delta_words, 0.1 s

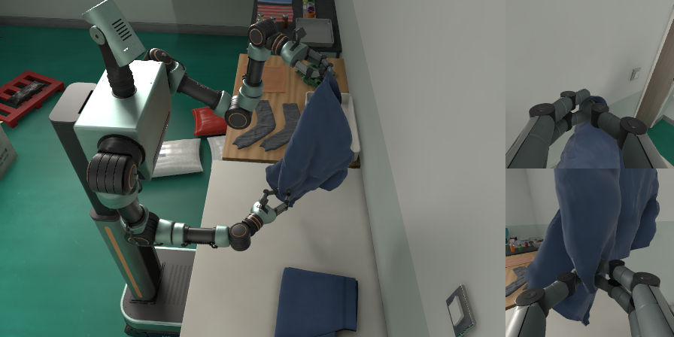R 118 1063 843, 63 0 78, 78 0 -63, 8, tips 0 -14 145, 12 12 147, -12 11 147. L 217 636 936, 77 20 -61, -62 0 -78, 0, tips 0 -2 144, 12 -8 149, -12 -8 142. Base. Camera 1336, 1 74 67, 100 -1 0

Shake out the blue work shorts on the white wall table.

R right 0 close 8t500504500i500495500m500494500 L up 1 tipaway 0t500474481i500532482m500506497 B500500500
